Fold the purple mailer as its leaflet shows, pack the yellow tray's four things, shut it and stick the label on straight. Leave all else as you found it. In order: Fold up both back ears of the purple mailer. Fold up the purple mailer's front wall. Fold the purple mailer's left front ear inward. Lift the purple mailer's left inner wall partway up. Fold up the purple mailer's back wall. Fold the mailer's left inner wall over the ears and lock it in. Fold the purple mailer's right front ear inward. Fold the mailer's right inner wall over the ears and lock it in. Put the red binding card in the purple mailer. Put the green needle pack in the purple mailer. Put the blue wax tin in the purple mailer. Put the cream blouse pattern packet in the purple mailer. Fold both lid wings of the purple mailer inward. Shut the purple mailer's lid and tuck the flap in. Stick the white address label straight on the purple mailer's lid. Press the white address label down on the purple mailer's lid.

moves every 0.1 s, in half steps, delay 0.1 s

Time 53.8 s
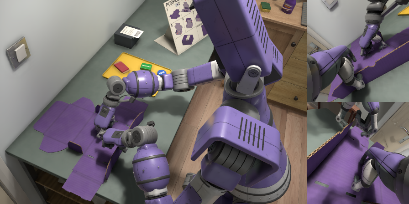C548 R466752423500600502453502412029t516516607i516577607m507544574r490540566e545706463 L473737397484599506591517461030t516485607i516423608m507457574r490460566e526717316

Ri498506505 L452514520
L459522517t500499500e482496515
L468526512
Rt501499499 L479526506t500499500
L490520502
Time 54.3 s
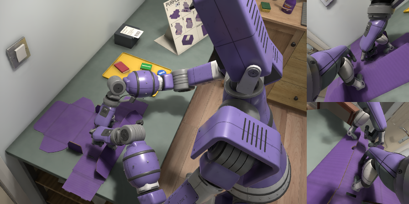C548 R466752423500600501453501412029t515517607i516577607m507544574r490540566e545706464 L464742401484599507591517461030t516485607i516423608m507457574r490460566e523716320

Ri498506505 L494516500t499498499
Rt501499500
Ri498507506
hold
Rt502498500 L493516498
L493522498
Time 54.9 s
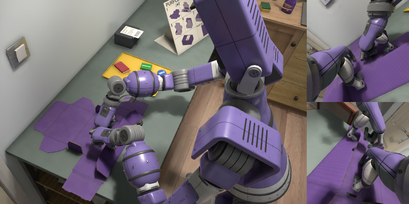C548 R466752423499600501453501412029t515516607i516577607m507544574r490540566e545707464 L465742401484599507591517461029t516484607i516423608m507457574r490460566e523716320

Ri498508505 L493526498
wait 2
Ri498509505 Lt500501501
hold
Rt503498500 Lt501502501
hold
Ri498510505 Lt501502501
L493524498
